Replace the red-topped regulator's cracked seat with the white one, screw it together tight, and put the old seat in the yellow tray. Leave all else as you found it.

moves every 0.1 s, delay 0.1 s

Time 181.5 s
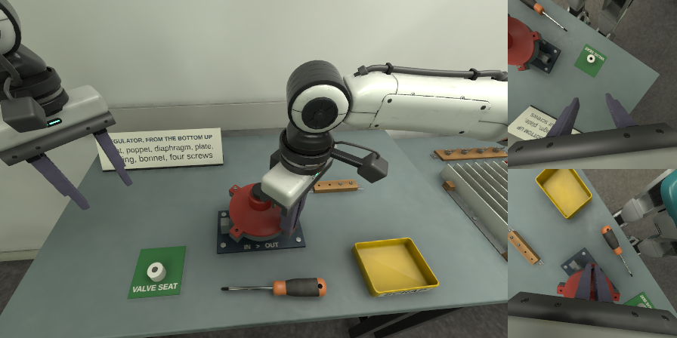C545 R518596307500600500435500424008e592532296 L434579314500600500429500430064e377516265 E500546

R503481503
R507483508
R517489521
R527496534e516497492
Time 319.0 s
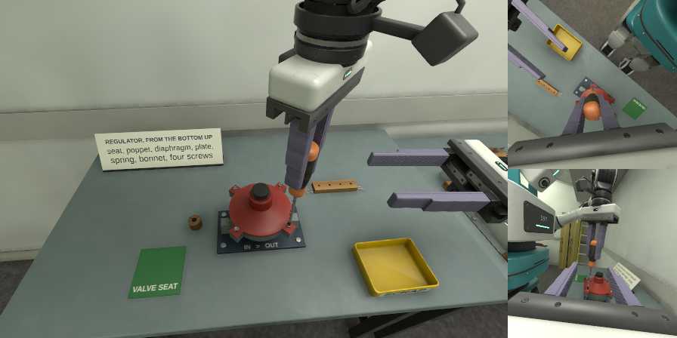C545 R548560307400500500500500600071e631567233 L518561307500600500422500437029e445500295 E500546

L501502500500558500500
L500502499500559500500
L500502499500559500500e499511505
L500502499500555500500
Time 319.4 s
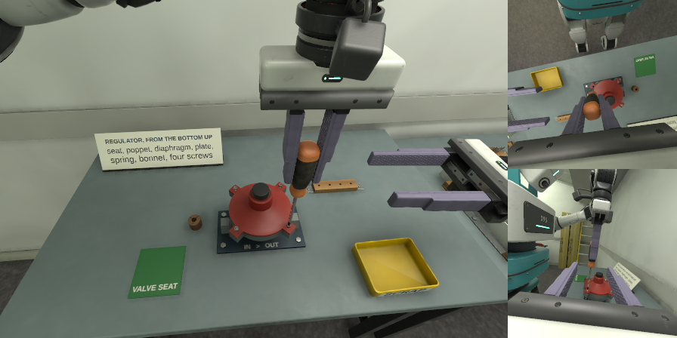C545 R548560307400500500500500600071e631567233 L519561307500600500400500509029e445504297 E500546

L500498500500534500500
L500494500500508500500
L500494501500478500500
L500498501500454500500
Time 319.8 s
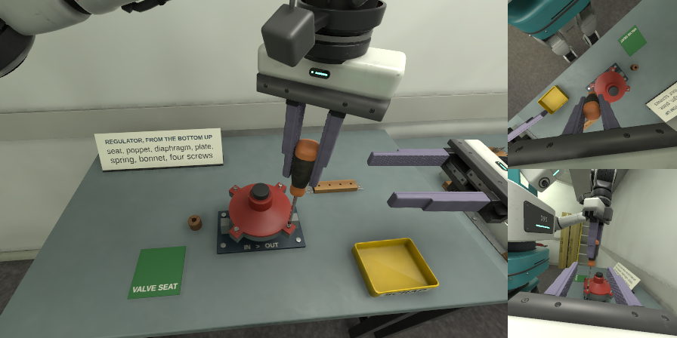C546 R548561306400500500500500600071e631567233 L519560306500600500409500542029e445506297 E500546

L500500501500444500500e498487494
L500499501500443499500
L499499501500442499500
L499500501500442500500
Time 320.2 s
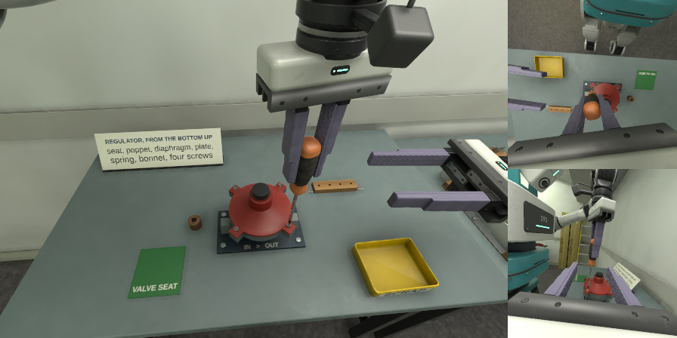C545 R548560307400500500500500600071e631567233 L518560307500600500408500461029e445501295 E500546

L499500501500442500500e500485492
L499500500500442500500
L499499500500442500500
L499499500500442500500
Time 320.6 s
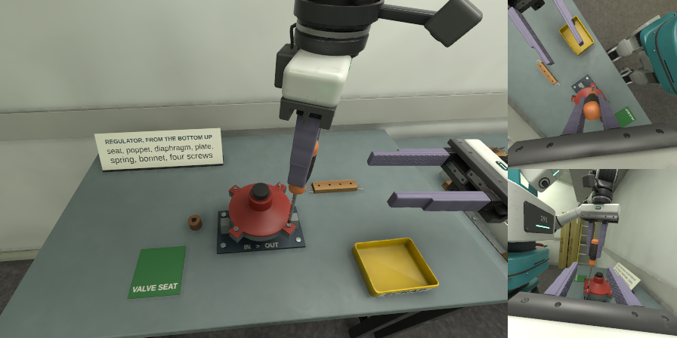C545 R548560307400500500500500600071e631567233 L518560307500600500472500404029e445495292 E500546

L499500500500442500500e500484489
L499500499500443500500
L499499499500443500500
L499500499500442500500
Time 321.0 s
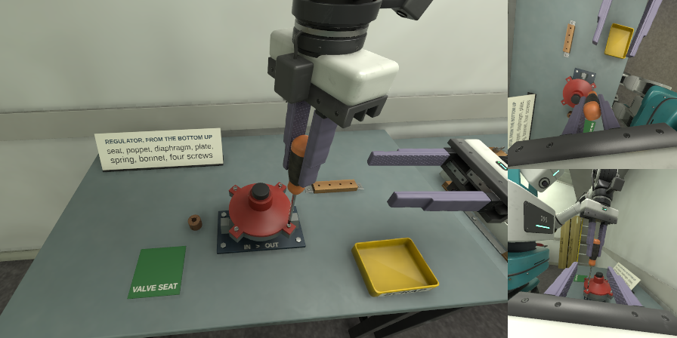C545 R548560307400500500500500600071e631567233 L517560307500600500556500417029e445489288 E500546

L499500499500442500500e505483485
L500500498501442500500
L500499498501442500500
L500499499500442500500
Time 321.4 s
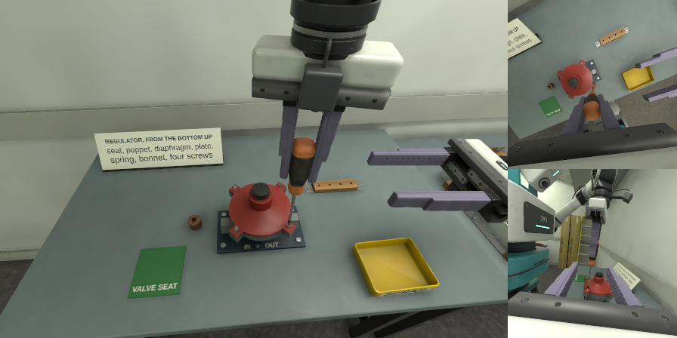C545 R548560307400500500500500600071e631567233 L517560306500600500600500491029e447482282 E500546

L501500499500442500500
L501500499500442500500
L501500499500443500500e514486481
L501501500500447500500
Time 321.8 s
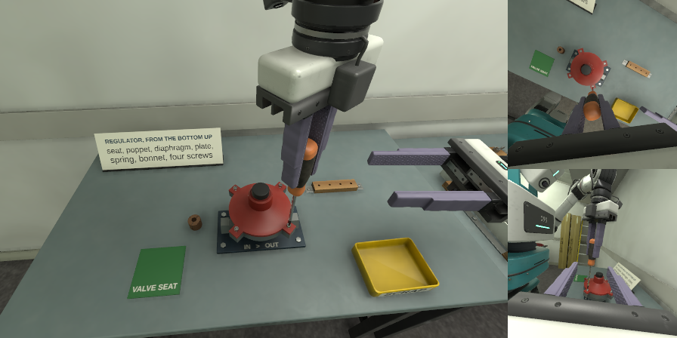C545 R548560306400500500500500600071e631567233 L518560306500600500570500571029e451476275 E500546

L501504500500467500500
L500507500500488500500
hold
hold
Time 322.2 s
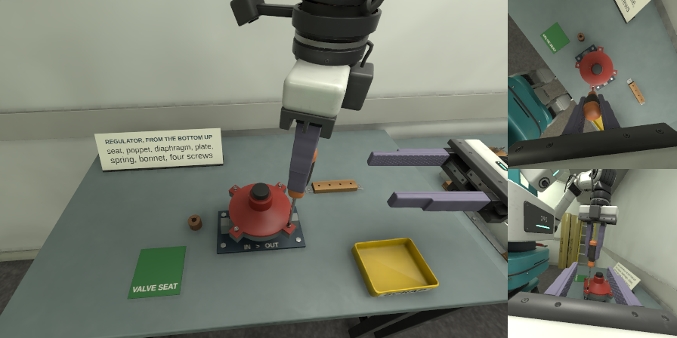C545 R548560307400500500500500600071e631567233 L518561306500600500536500593029e455473270 E500546

L499503500500525500500
L499503500500550500500
L499503501499558500500
L499503502499559500500
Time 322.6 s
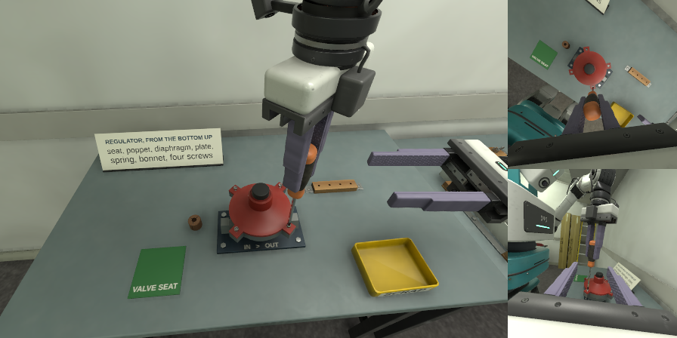C545 R548560307400500500500500600071e631567233 L518561306500600500574500567029e453475274 E500546

L499503501500560500500e489515518
L499503501500559500500
L499503502500559500500
L499503502499559500500
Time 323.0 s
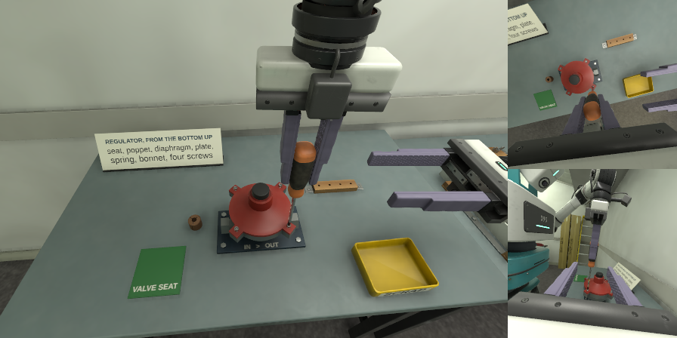C545 R548560307400500500500500600071e631567233 L518561307499600501599501486029e448481281 E500546

L500503502499559500500e494517514
L500503502500560500500
L500503501500560500500
L500503502500559500500
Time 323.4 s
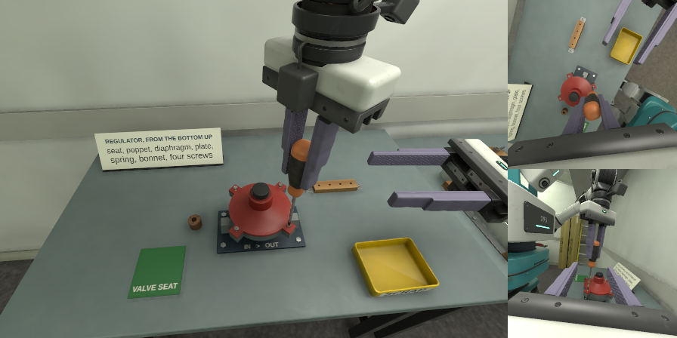C545 R548560307400500500500500600071e631567233 L518561307500600501542501409029e445490289 E500546

L501503501499559500500e497516511
L501503501499559500500
L501503501500559500500
L501503500500559500500
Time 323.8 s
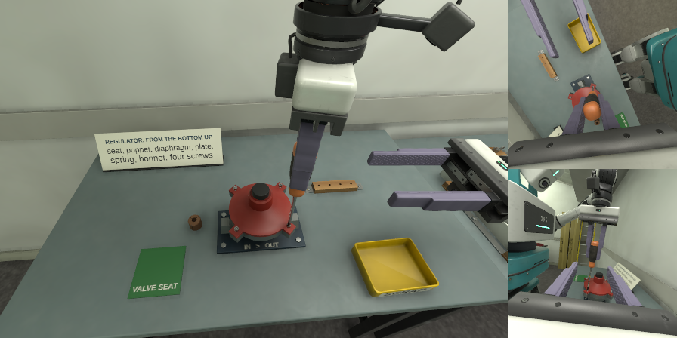C545 R548560307400500500500500600071e631567233 L518561307500600501467500406029e445495292 E500546

L500503500499559500500
L500503500499559500500e499513507
L500503500499559500500
L500503500500559500500
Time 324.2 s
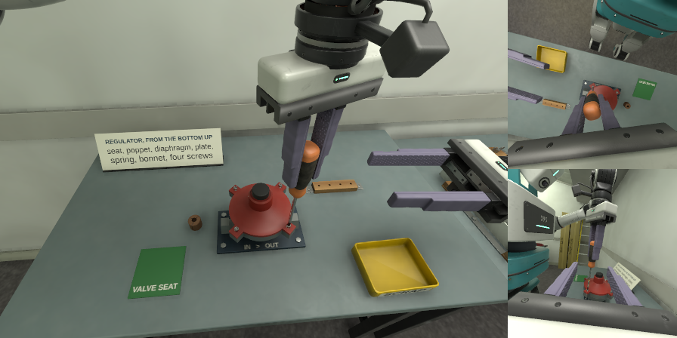C545 R548561307400500500500500600071e631567233 L518562307500600500403500476029e445502296 E500546

L500503499500560500500
L500502499500556500500
L500498500499535500500
L500495501499508500500
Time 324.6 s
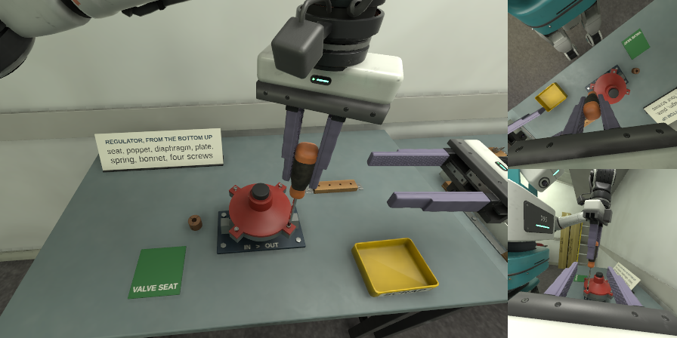C545 R548561307400500500500500600071e631567233 L519562306500600500410500544029e445506298 E500546

L500495501500478500500e499491496
L500497501500454500500e498487494
L500499501500444500500
L499500502500443500500
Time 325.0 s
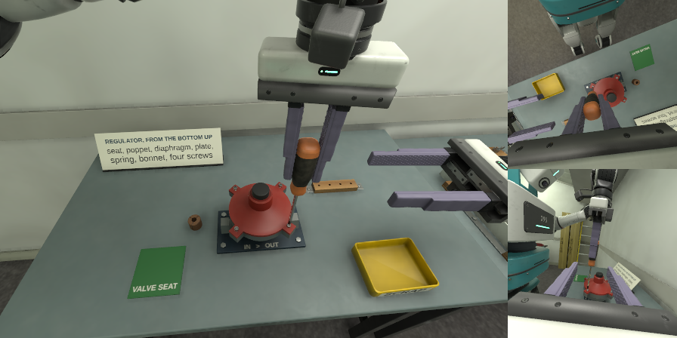C545 R548560306400500500500500600071e631567233 L519560307500600500400500503029e445504296 E500546

L499500501500442500500
L499499501500442500500
L499499501501442500500e499484492
L499500500501442500500
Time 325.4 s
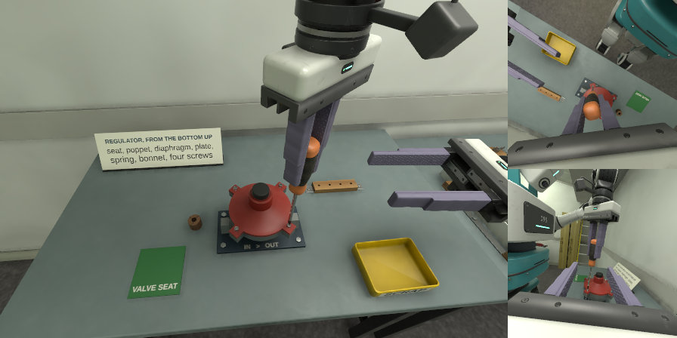C545 R548560306400500500500500600071e631567233 L518560307500600500434500425029e445499294 E500546

L499500500500442500500
L499500500500442499500
L499499500500442500500e501483489
L499499499500443500500
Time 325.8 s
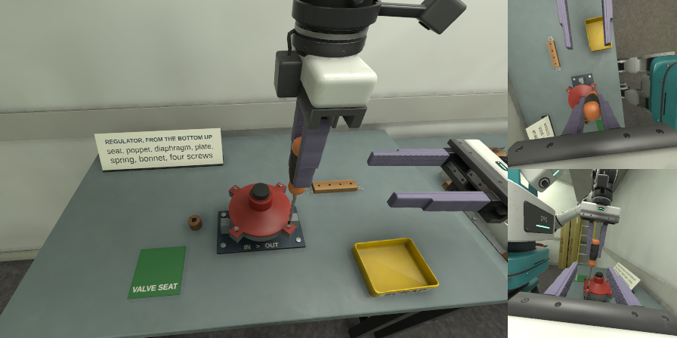C546 R548561306400500500500500600071e631567233 L518560307500600500516500401029e444493291 E500546

L500499499500443500500
L499500499500442500500
L499500499500442500500e505483485
L500500499500442500500
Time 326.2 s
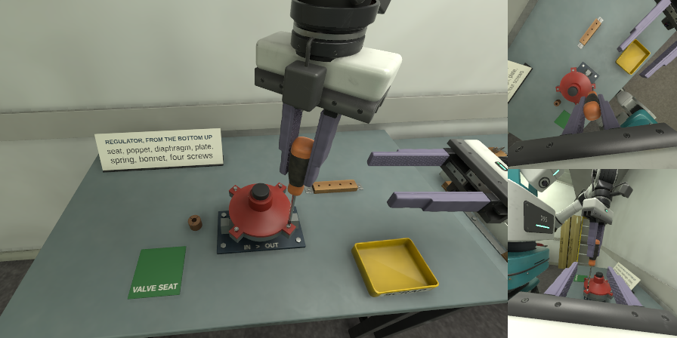C546 R548561306400500500500500600071e631567233 L517560307500600500586500449029e446486286 E500546

L500499499500442500500
L500499499500442500500
L501500499500442501500
L501500499500442501500e514485481
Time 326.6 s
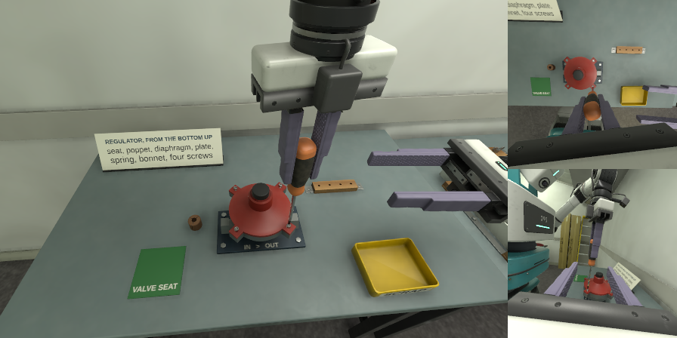C546 R548560306400500500500500600071e632567233 L517560306500600500589500545029e450478277 E500546

L501500499500443500500
L501501499500447500500
L500505500500467500500
L500507500500488500500
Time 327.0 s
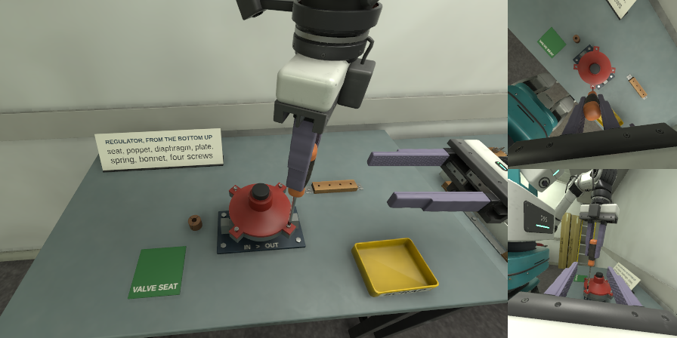C545 R548561307400500500500500600071e631567233 L518561306500600500540500592029e454474271 E500546

hold
hold
hold
L500503500500525500500
L499503500500550500500
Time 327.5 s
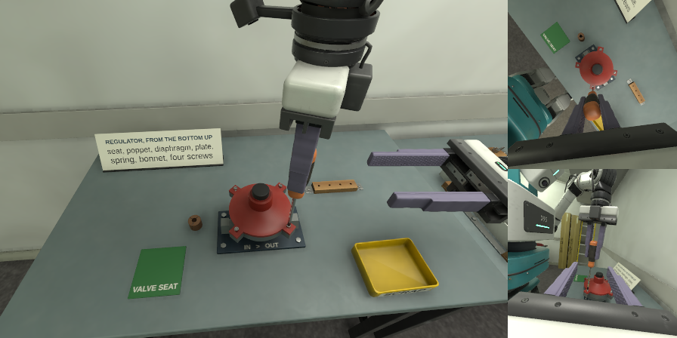C545 R548561307400500500500500600071e631567233 L518562306500600500535500594029e455473270 E500546

L499503501500559500500
L498503501499559500500
L499503501499559500500e489515517
L499503501500559500500
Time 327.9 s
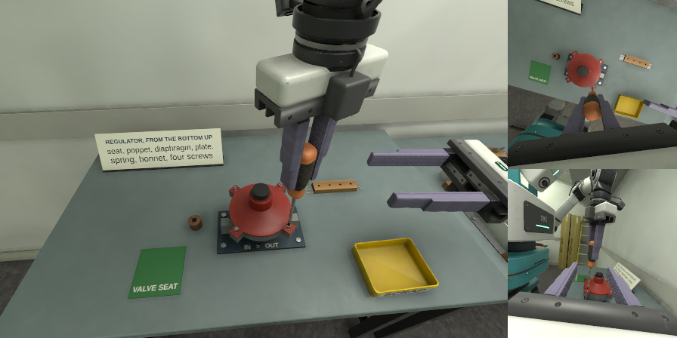C545 R548561307400500500500500600071e631567233 L518562306500600500592500540029e450479278 E500546

L499503501500560500500
L499503502499560500500
L500503502499559500500
L500503502500559500500e495516513
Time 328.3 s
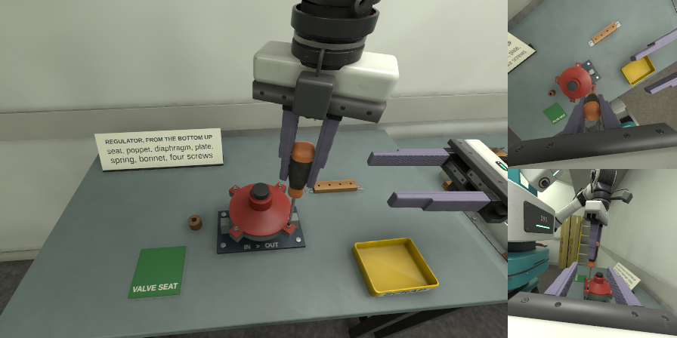C545 R548560307400500500500500600071e631567233 L517562307500600500589501454029e446485285 E500546

L500503501500559500500
L500503501500559500500
L501503501500560500500
L501503501499560500500e498516510
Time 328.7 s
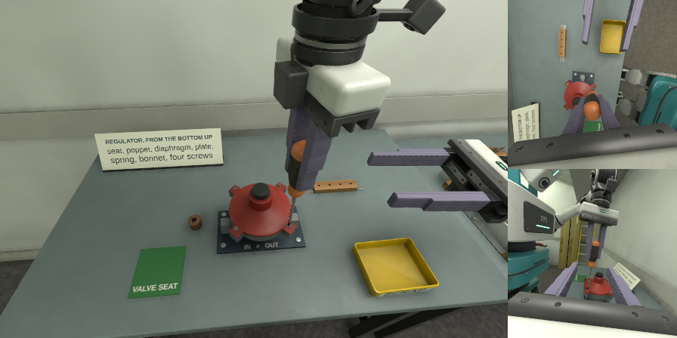C545 R548560307400500500500500600071e631567233 L518562307500600501511501401029e445494291 E500546

L501503501499559500500
L501503501500559500500
L501503500500559500500
L500503500499559500500
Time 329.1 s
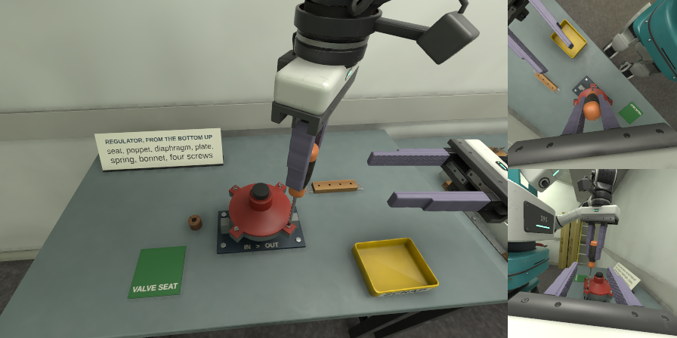C545 R548560307400500500500500600071e631567233 L518562307500600501438500421029e445498294 E500546

L500503500499559500500e499513506
L500503500500559500500
L500503499500559500500
L500502500499555500500
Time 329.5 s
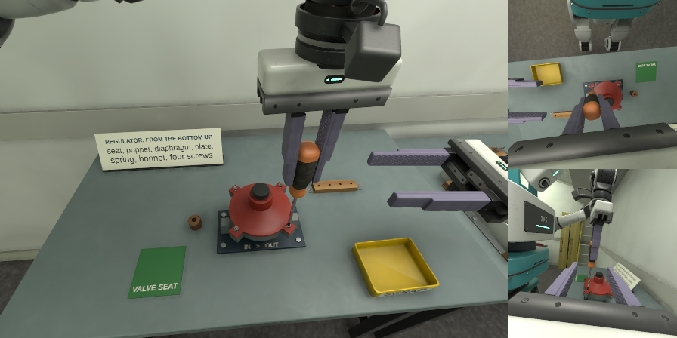C545 R548560307400500500500500600071e631567233 L519561307500600500400500498029e445503296 E500546

L500498500499535500500
L500495500500509500500
L500495500500478500500
L500497501500454500500e498488495
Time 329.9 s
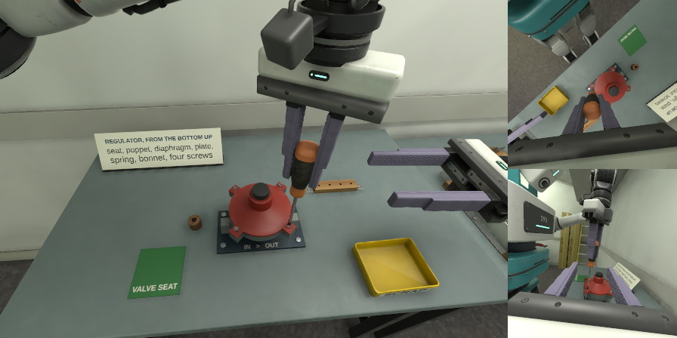C546 R548560306400500500500500600071e631567233 L519561306500600500411500546029e445506297 E500546

L500499502500445500500
L499499502500443500500
L499500501500442499500
L499500501500442499500e498486493
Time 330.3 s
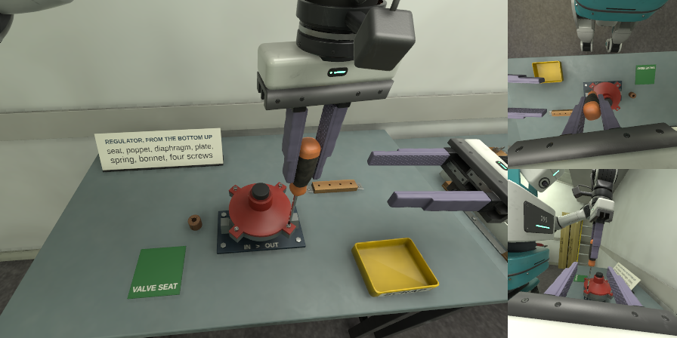C545 R548560306400500500500500600071e631567233 L518560307500600500408500461029e444500295 E500546

L499500501500442500500
L499499500500442500500
L499500500500442500500
L499500500500442500500
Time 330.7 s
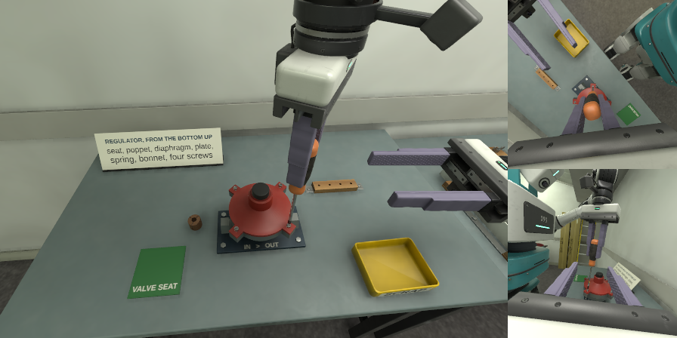C545 R548560306400500500500500600071e631567233 L518560307500600500462500408029e444496292 E500546

L499499500500442500500e502483489
L499499499500442500500
L499500499500442500500
L499500499500442500500
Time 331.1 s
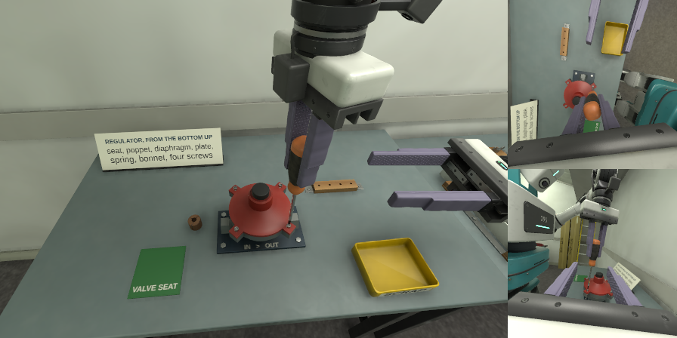C545 R548560307400500500500500600071e631567233 L517560307500600500557500418029e445488287 E500546

L500500499500442500500e506483485
L500500499500443501500
L500499499500443501500
L500499499500442500500
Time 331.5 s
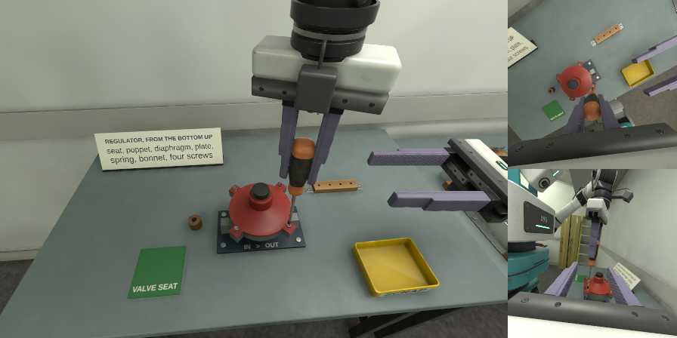C545 R548560307400500500500500600071e631567233 L517560307500600500598500480029e447482282 E500546

L500500499500442500500
L501500499500442500500e512484481
L502500499500442500500
L501501499500446500500
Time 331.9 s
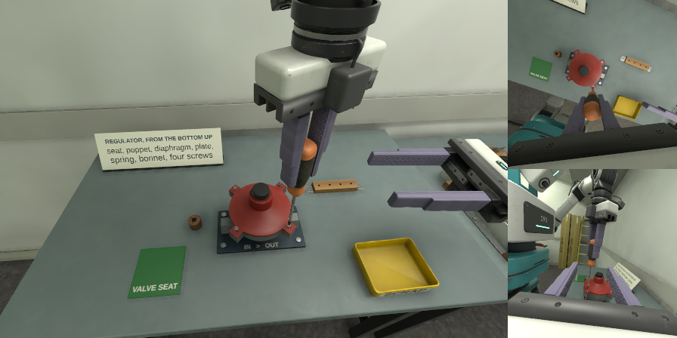C546 R548560306400500500500500600071e632567233 L518560306500600499577500563029e452476275 E500546

L500505500500467500500
L500507500500489501500
hold
hold
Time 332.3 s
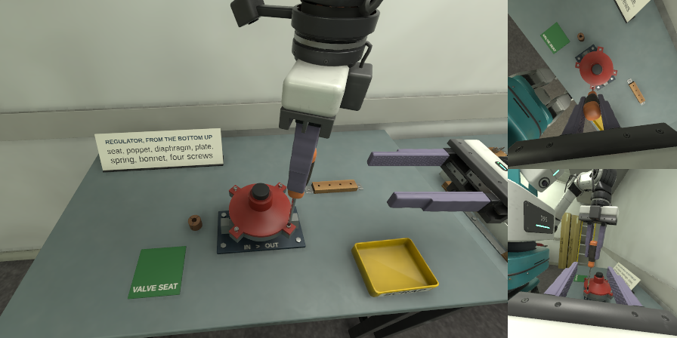C545 R548561307400500500500500600071e631567233 L518562306500600500536500593029e456473270 E500546

hold
L499503500500525500500
L499503500500550500500
L498503501499558500500
